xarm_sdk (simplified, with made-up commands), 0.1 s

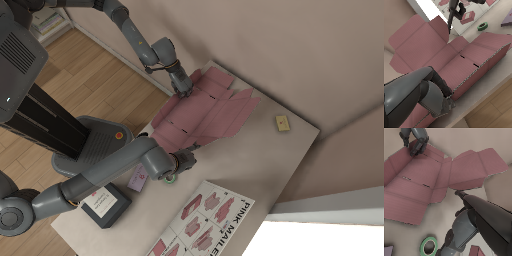R 642 -90 82, -12 -15 -98, 66 73 -19, 96, tips 15 -30 113, 34 147 91, 6 40 65, -13 38 59. L 564 220 37, -2 0 -100, -87 49 2, 0, tips 17 -30 123, 23 -44 123, 6 -43 122, -13 -48 121. Base. Camera 724 -257 878, -8 37 -92, 97 25 1
right.set_servo_cartesian([642.0, -89.7, 81.7, -168.9, 0.6, 138.0])
right.set_gripper_position(850)
right.move_thumb(15.1, -30.2, 113.2)
right.move_index(33.9, 146.6, 90.8)
right.move_middle(5.6, 40.2, 64.6)
right.move_ring(-13.0, 37.7, 59.1)
left.set_servo_cartesian([563.6, 220.2, 37.2, 179.0, -0.5, -119.2])
left.set_gripper_position(0)
left.move_thumb(17.2, -29.7, 122.7)
left.move_index(23.2, -44.2, 122.7)
left.move_middle(5.6, -43.4, 122.0)
left.move_ring(-12.6, -47.8, 121.3)
base.move(0.0, 0.0, 0.0)

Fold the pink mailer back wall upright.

right.set_servo_cartesian([636.5, -69.6, 80.4, -171.9, -1.2, 144.1])
right.move_thumb(14.5, -30.9, 113.6)
right.move_index(32.9, 142.6, 95.8)
right.move_middle(5.6, 39.7, 65.1)
right.move_ring(-12.6, 37.2, 59.8)
left.set_servo_cartesian([562.6, 220.0, 32.1, 178.5, -0.6, -119.4])
left.set_gripper_position(5)
left.move_thumb(20.8, -57.2, 112.5)
left.move_index(22.4, -29.5, 114.4)
left.move_middle(5.6, -36.0, 117.3)
left.move_ring(-12.8, -47.8, 121.3)
